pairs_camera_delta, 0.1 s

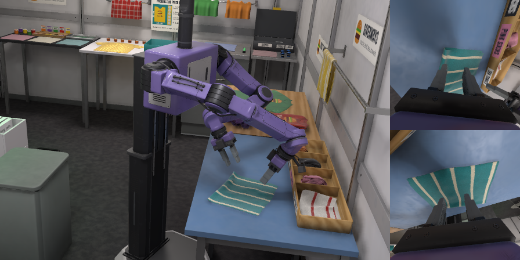R 281 188 1757, -45 74 50, -43 31 -84, 44. L 163 134 1919, 43 90 12, 82 -33 -47, 38. Base. Camera 1709, 6 -93 -37

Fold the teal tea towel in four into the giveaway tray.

R: position x=+0 y=+0 z=+0 | L: position x=-4 y=+0 z=-7 rotation rx=+1.2 ry=-8.0 rz=+1.3
